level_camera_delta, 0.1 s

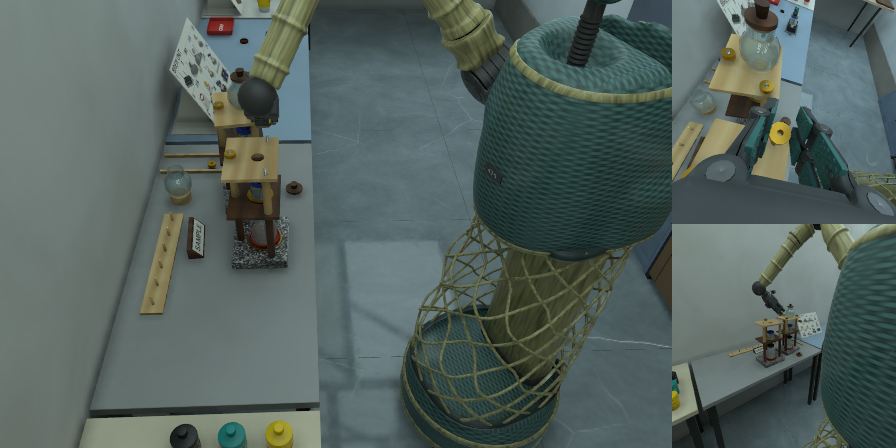R -165 819 1268, -3 67 74, 100 0 5, 27. Base. Camera 1972, 2 69 72, 100 -2 0

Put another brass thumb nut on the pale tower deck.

R501516499500500500488
